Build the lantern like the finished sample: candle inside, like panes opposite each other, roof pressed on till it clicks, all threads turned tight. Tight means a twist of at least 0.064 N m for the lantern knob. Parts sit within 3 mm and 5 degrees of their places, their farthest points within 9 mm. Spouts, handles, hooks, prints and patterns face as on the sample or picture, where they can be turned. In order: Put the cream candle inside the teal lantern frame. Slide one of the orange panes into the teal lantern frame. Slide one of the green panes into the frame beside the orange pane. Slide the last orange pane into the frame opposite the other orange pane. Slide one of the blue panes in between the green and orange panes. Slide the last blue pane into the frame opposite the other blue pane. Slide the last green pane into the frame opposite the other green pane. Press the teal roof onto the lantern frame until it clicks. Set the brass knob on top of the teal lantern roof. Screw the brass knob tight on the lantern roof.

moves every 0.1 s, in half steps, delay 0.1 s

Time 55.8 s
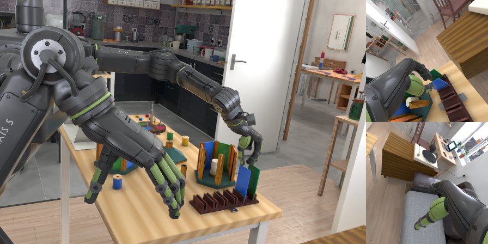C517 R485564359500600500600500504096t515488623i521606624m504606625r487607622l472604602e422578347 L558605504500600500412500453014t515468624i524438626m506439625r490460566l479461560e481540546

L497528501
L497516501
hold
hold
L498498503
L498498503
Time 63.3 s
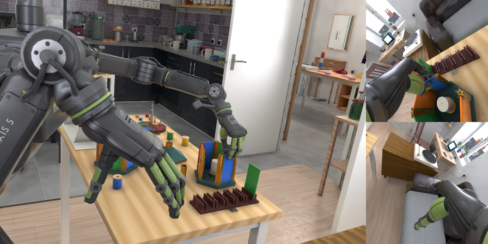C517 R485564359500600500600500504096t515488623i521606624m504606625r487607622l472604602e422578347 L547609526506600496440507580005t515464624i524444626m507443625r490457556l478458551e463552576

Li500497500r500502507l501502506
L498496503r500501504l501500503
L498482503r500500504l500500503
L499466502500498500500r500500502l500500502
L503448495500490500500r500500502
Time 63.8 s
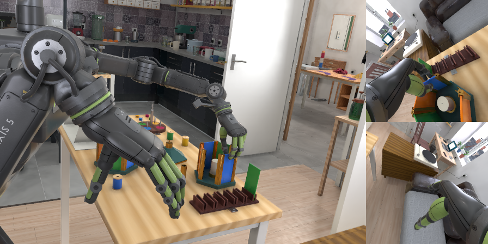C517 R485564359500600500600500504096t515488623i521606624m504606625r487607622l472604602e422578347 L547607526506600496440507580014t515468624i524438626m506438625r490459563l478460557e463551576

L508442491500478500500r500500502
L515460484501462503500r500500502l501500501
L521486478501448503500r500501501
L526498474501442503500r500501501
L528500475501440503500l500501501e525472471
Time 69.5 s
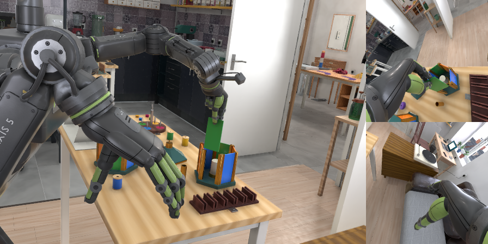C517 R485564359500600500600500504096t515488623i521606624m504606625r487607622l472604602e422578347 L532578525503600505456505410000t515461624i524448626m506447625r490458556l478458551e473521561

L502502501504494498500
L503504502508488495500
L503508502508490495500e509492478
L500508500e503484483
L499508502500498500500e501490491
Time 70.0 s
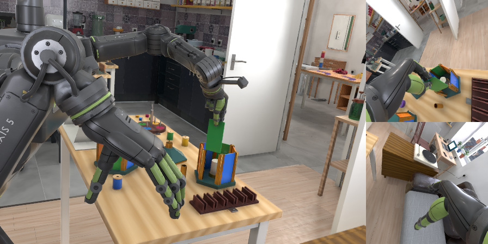C517 R485564359500600500600500504096t515488623i521606624m504606625r487607622l472604602e422578347 L534580525505599509462510408000t515461624i524448626m506447625r490458556l478458551e475521557

L496510502
L498508503
L498510503
L498506503
L496502502
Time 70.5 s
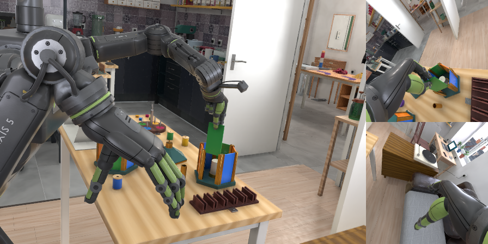C517 R485564359500600500600500504096t515488623i521606624m504606625r487607622l472604602e422578347 L534583525504600509462510408000t515461624i524448626m506447625r490458556l478458551e475520556

hold
L497498501
hold
L499506502
L498522503
L498544503
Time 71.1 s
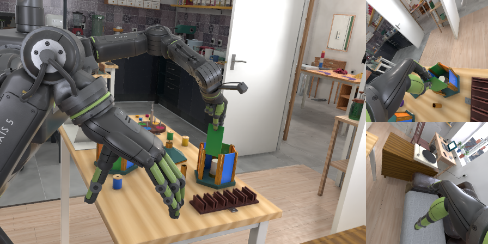C517 R485564359500600500600500504096t515488623i521606624m504606625r487607622l472604602e422578347 L533584525504600509462510408000t515461624i524448626m506447625r490458556l478458551e475521556

L499564502
L497578501
L496580502e510538488
L496568502
L497546501
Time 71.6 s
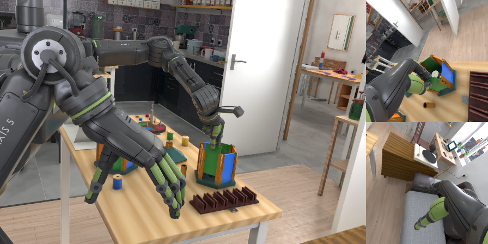C517 R485564359500600500600500504096t515488623i521606624m504606625r487607622l472604602e422578347 L533603525504600509462510408000t515461624i524448626m506447625r490458556l478458551e477530555

L499526502t502491497i499505498m500504498
L498514503t499500500i500501500m500501500
L498504503t500502500i500498500m500498500
Lt500504500i500496500m500495500
L498502503500500500500t500506500i501489500m500492500r500501502l500501501
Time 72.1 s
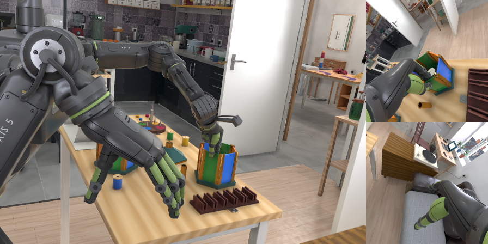C517 R485564359500600500600500504096t515488623i521606624m504606625r487607622l472604602e422578347 L533608525504599509462510408002t514464624i524447626m506445625r490458556l478458551e478534554

Lt501506500i500490499r500502506l501503503
L497498501t500502500i500494499r500501505l500501504
Li499499500m500499500l500501503
L497488501t500499500r500500502l500499504
L498472503r500500502l501501504
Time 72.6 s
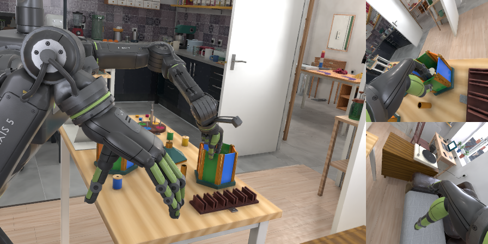C517 R485564359500600500600500504096t515488623i521606624m504606625r487607622l472604602e422578347 L533609525504599509462510408015t515468624i524438625m506438625r490459561l478460555e478534554

L495454508500506500500t500511500i500490500m500489500l501501504
L488442516498522499500i500489500r500500502
L479448527497538501500r500500502
L471472538497552501500r500500502e450468580
L467492545497562501500r500500502e436480590
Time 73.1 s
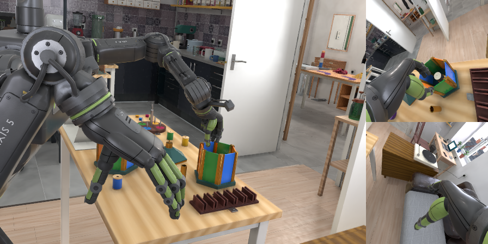C517 R485564359500600500600500504096t515488623i521606624m504606625r487607622l472604602e422578347 L531597529506600507444509417035t514478624i524428626m506428625r490460564l479461559e473527563

L466500547497566501500e423488593
L464500546498566503500
L465498544498566503500
L468496544497566501500
L467502545499564502500
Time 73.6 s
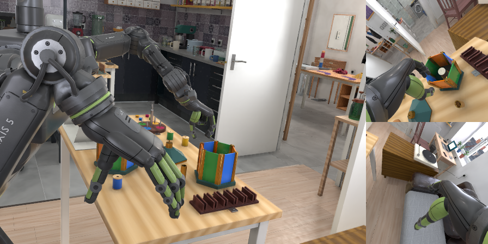C517 R485564359500600500600500504096t515488623i521606624m504606625r487607622l472604602e422578347 L522597541507600502407507465036t514479624i524427626m506427625r490460566l479461559e452525586

L468500544499564502500
L469502542499566502500
L471500543499564502500
L470502540500556500500
L471504538500552500500
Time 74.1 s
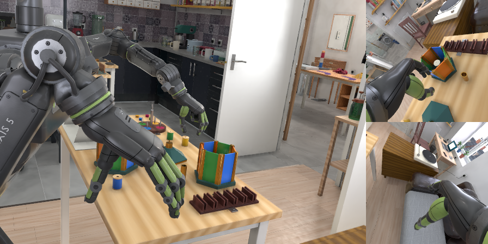C517 R485564359500600500600500504096t515488623i521606624m504606625r487607622l472604602e422578347 L514598552504600498403505522036t514479624i524427626m506427625r490460566l479461559e428530599

L471510538502552501500
L475512536502554501500e476524508
L475514536502558501500e487524506
L472518537502562501500
L472518537501564498500
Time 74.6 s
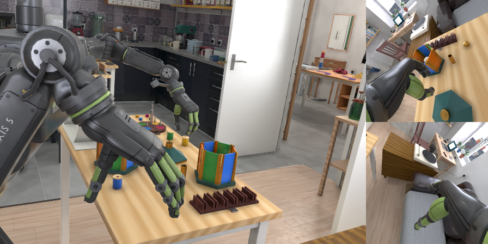C517 R485563359500600500600500504096t515488623i521606624m504606625r487607622l472604602e422578347 L506602563502600498425503566036t514479624i524427626m506427625r490460566l479461559e419535602

L468518539501566498500
L468518539503568499500
L471520538503568499500
L473522535502566501500
L476520530502564501500e545502488
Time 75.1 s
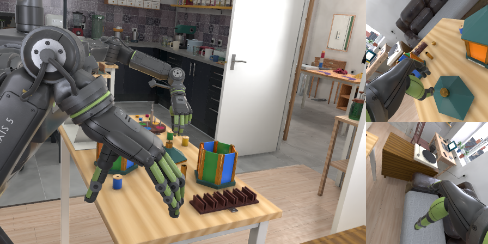C517 R485564359500600500600500504096t515488623i521606624m504606625r487607622l472604602e422578347 L499607573501600499477501597036t514479624i524427626m506427625r490460566l479461559e424538601

L480522525503548499500e537500490
L483526523503524499500
L488522516
L493510507
L497502501
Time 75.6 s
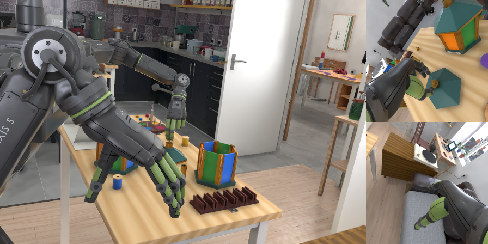C517 R485564359500600500600500504096t515488623i521606624m504606625r487607622l472604602e422578347 L494614579500600500505500600036t514479624i524427626m506427625r490460566l479461559e430539599

hold
L498498499
hold
hold
L497506501
L497518501
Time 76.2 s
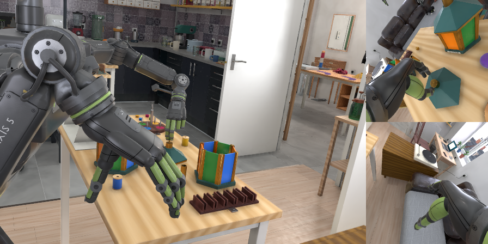C517 R485564359500600500600500504096t515488623i521606624m504606625r487607622l472604602e422578347 L494614579500600500505500600036t514479624i524427626m506427625r490460566l479461559e430539599

L497526501
L497528501
L500526500
L500520500t501495500i500506499m500505500
L498512499
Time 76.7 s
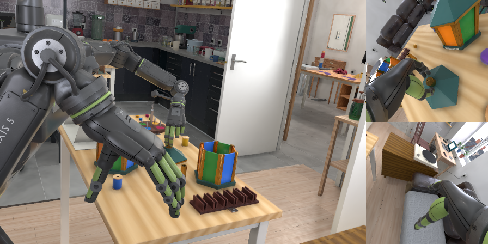C517 R485564359500600500600500504096t515488623i521606624m504606625r487607622l472604602e422578347 L494621579500600500505500600036t514479624i524427626m506427625r490460566l479461559e432541598

L497504501i500506500m500505500
L497502501t500496500i500504500m500505500
Li500504500m500505500
L498500499t500497500i500505500m500505500
Lt500499500i500501500m500501500
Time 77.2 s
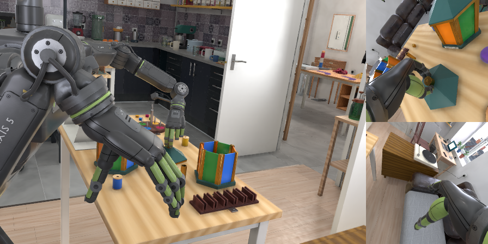C517 R485564359500600500600500504096t515488623i521606624m504606625r487607622l472604602e422578347 L494623579500600500505500600023t515473624i524435625m506435626r490460566l479461559e433542598

Lt501492498i499503499m500503498r500500498l500500499
Lt501485496i499506498m500506497r500500497l501500497
Lt501483495i499507498m500507497
Lt501483495i499509497m500508497r500500497
L498488499r500500497l501499497
L498472499
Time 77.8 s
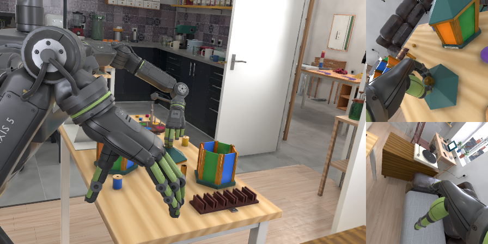C517 R485564359500600500600500504096t515488623i521606624m504606625r487607622l472604602e422578347 L494623579500600500505500600020t515471624i524436625m506436625r490460563l479461557e433542598

L498444499i499508498r500500497
L500414496r500499497l500500498
Re500502500 L510398488500494500500e487470506
L527396472500486500500e497468501
L547404456499476502500r500499498l500499498
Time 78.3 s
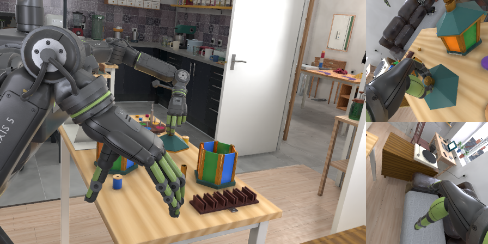C517 R485563359500600500600500504096t515488623i521606624m504606625r487607622l472604602e422578347 L495607578500600500503500600020t515471624i524436625m506436625r490459559l479460553e429537600

L563412441499466502500
L577430430500460500500
L584450423500454500500t502484495r499499499l500499499
L588470416500452500500e555476473
L589486414500450500500e561476467
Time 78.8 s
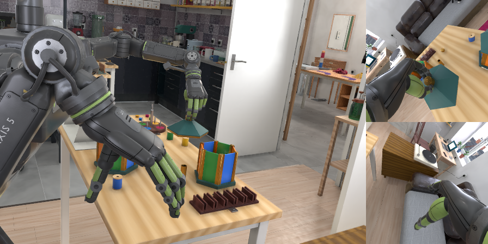C517 R485564359500600500600500504096t515488623i521606624m504606625r487607622l472604602e422578347 L514587562499600500471500596020t515471624i524436625m506436625r490458557l478459551e436531597

L590496417500450500500e562476461
L585502421500448500500e563478457
L567508438501458498500e551482461
L542512460499478497500e534492472
L521512482499492497500
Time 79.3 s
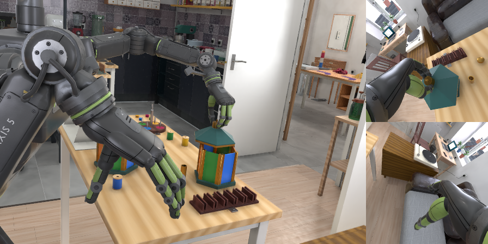C517 R486564359500600500600500504096t515488623i521606624m504606625r487607622l472604602e422578347 L536586541499600500433499575020t516471624i524436625m506436625r490458556l478458551e453525586

hold
L499500502
hold
hold
hold
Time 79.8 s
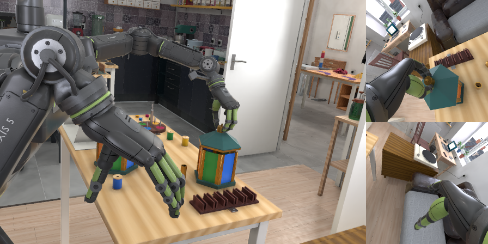C517 R485564359500600500600500504096t515488623i521606624m504606625r487607622l472604602e422578347 L539588538500600500431500572020t516471624i524436625m506436625r490458556l478458551e455525584

L499506502
L498514503499500497500
L496518502
L497516501
L498514499
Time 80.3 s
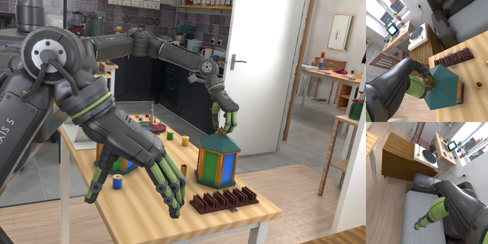C517 R485564359500600500600500504096t515488623i521606624m504606625r487607622l472604602e422578347 L539591538501600499431501572020t516471624i524436625m506436625r490458556l478458551e455527585

L497514501
L497514501
L498520503
L498526503
L496530502
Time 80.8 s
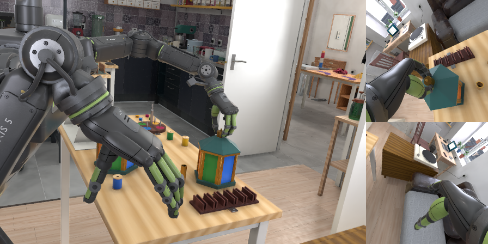C517 R485564359500600500600500504096t515488623i521606624m504606625r487607622l472604602e422578347 L539593538502600499431502572020t516472624i524436625m506437624r490458556l478458551e455528584

L496534502m500506499r500499500
L496534502m500507498
L497534505
hold
hold
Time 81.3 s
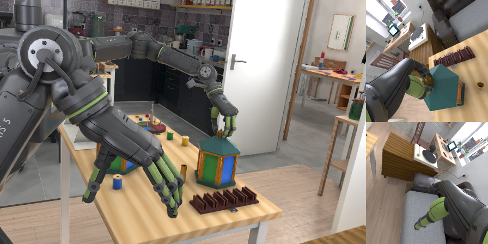C517 R485563359501600500600499504096t515488623i521606624m504606625r487607622l472604602e422578347 L539594538503600498431503572020t515473624i524437625m506438624r490457556l478458551e456529584

hold
L495522504
L495512504
L496502502
L496494502
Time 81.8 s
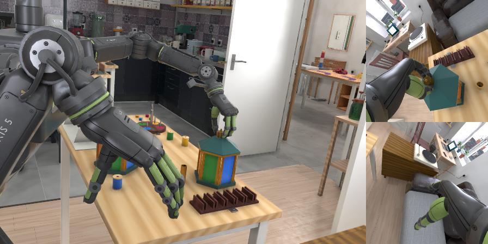C517 R485564359500600500600500504096t515488623i521606624m504606625r487607622l472604602e422578347 L539594538502600499431502572020t515473624i524437625m506438624r490457556l478458551e455529584

L496492502
hold
hold
hold
L497492501e502490497
L497488501
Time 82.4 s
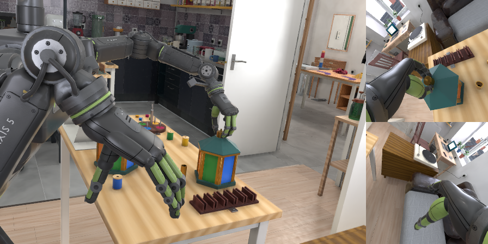C517 R485564359500600500600500504096t515488623i521606624m504606625r487607622l472604602e422578347 L539594538501600499431501572020t516472624i524436625m506437625r490457556l478458551e455529585

hold
L497490501498500499500
Lt501484496i498509497m499508497
hold
L497496501
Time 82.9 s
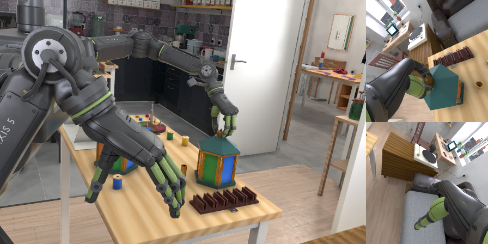C517 R485564359500600500600500504096t515488623i521606624m504606625r487607622l472604602e422578347 L539593538501600499431502572020t515472624i524436625m506437625r490457556l478458551e455528585

hold
hold
hold
L497496501
hold
R497498501
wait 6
L497498501t500491498i499505499m500505498
Lt500499500i500501500m500501500
Lt500502500i500498500m500498500
Lt500504500i500496500m500496500
Lt500507500i500492500m500491500r500501502l500501501
Lt500507500m500491500r500502503l500501503
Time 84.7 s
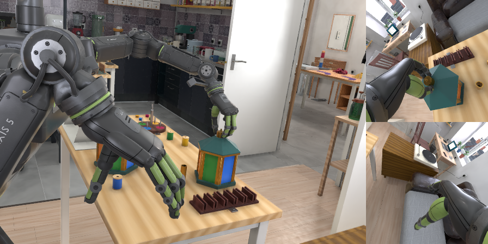C517 R485564359500600500600500504096t515488623i521606624m504606625r487607622l472604602e422578347 L539593538501600499431502572025t515474624i524434626m506435625r490457556l478458551e455528585

Lt500504500m500494500r501503505l501502506
Lt500501500r500501506
Lm501500500r500500504l500501503
Lr500500504l500500502
L497492501r500500502l500500502
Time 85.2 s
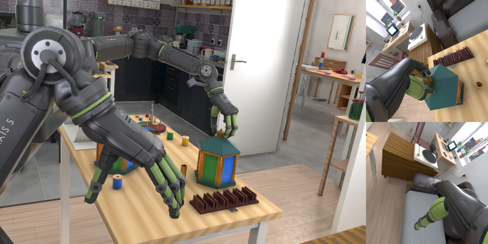C517 R485564359500600500600500504096t515488623i521606624m504606625r487607622l472604602e422578347 L539593538501600499431502572038t515480624i524427626m506427625r490459563l479461556e455528585

L499478502r500500502
L499462502l501500502
L499450502r500500501
L497446501
L497458501
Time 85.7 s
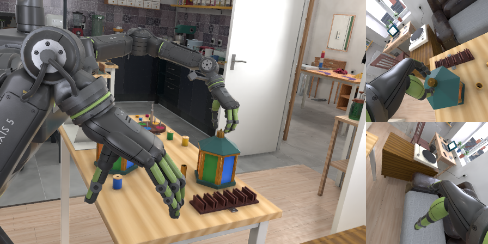C517 R485564359500600500600500504096t515488623i521606624m504606625r487607622l472604602e422578347 L539587538501600499431502572038t515480624i524427626m507427625r490459565l479461559e454525585

L497474501
hold
hold
hold
hold
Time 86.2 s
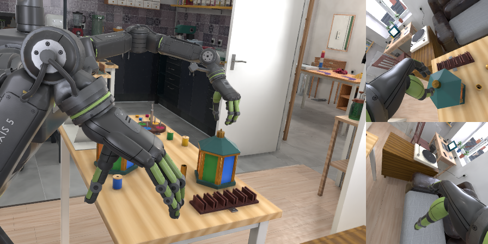C517 R485564359500600500600500504096t515488623i521606624m504606625r487607622l472604602e422578347 L539581538501600499431502572038t515480624i524427626m507427625r490459566l479461559e454523585

hold
Lt500502501i499496501m499503498
Lt500512502i497486502m499516489
Lt500523500i495475500m499527471
Lt501528498i495473497m500524461
Lt501522497i494481496m501514465
hold
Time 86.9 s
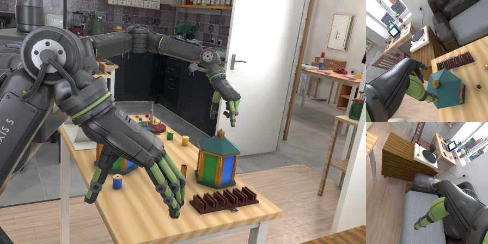C517 R485564359500600500600500504096t515488623i521606624m504606625r487607622l472604602e422578347 L539581538501600499431502572062t515505625i519400626m505455591r490459566l479461559e454523585

Lt500504499m500502492
Lm500500495
Lm500500496
L497498501t500496501i500508502
L488504493t500489501i500517502
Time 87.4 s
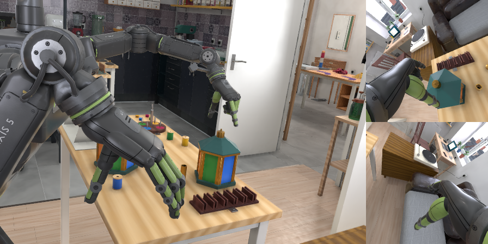C517 R485564359500600500600500504096t515488623i521606624m504606625r487607622l472604602e422578347 L539581538501600499431502572071t515512623i515394624m506457575r490459566l479461559e454523585

L475514480500498500500i500516501e496492502
L454530457502496501500t500487500i500512500e487484506
L436544436502494501500t499488500i499511500
L425556427500494500500t499487500i499512500e491498506
L423562423499494502500t500487500i500512500e500514504
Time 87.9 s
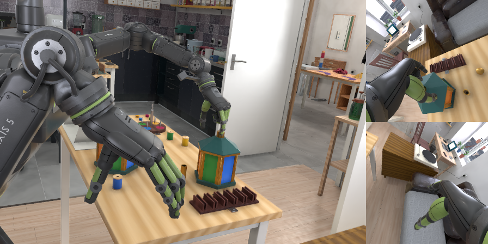C517 R485564359500600500600500504096t515488623i521606624m504606625r487607622l472604602e422578347 L529589527501600500429501570042t515494624i515417626m506457575r490459566l479461559e451521586

L423566423499494502500t500489500i500505500e512524496
L426568425500494500500t500490500i500506500e522526488
L425572427500494500500t500499500i500505499m500500499
L429574429500492500500t501500500i500503500m500499500
L444576443500494500500t500499500i500503500
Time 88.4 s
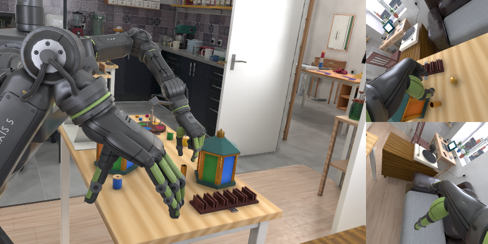C517 R485564359500600500600500504096t515488623i521606624m504606625r487607622l472604602e422578347 L508608507500600500425500567024t515481624i515428625m506457574r490459566l479461559e455527585

L462576462500496500500t501491499i501508499m500500498r500500499l500500499
L478564482t500498500i500502500m500500501r500501500l500501500
L492544495t500498500i500498500m500500501l500500501
L497524501m500500501r500500501l500500501
L498508503
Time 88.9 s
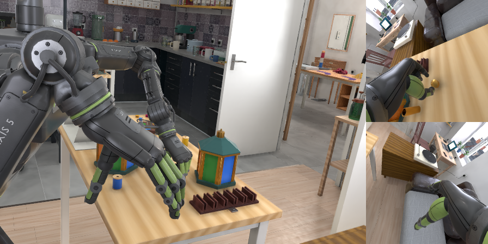C517 R485564359500600500600500504096t515488623i521606624m504606625r487607622l472604602e422578347 L501625499500600500424500565020t515478624i515430625m506457575r490460566l479461560e460542581

L498500503
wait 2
L499498502
hold
L499504502
L499520502
L499530502
